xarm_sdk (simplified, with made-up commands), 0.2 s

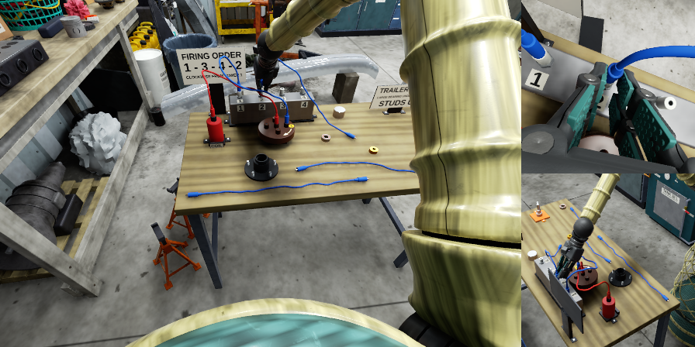R 1008 -298 170, 56 -5 -83, -9 -100 0, 15. Base. Camera 127 -24 619, 66 -20 -72, -29 -96 0
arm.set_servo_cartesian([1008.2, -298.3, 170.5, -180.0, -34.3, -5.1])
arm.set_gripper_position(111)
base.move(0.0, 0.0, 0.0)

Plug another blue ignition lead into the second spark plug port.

arm.set_servo_cartesian([1008.4, -298.6, 159.1, -180.6, -34.2, -4.8])
arm.set_gripper_position(0)
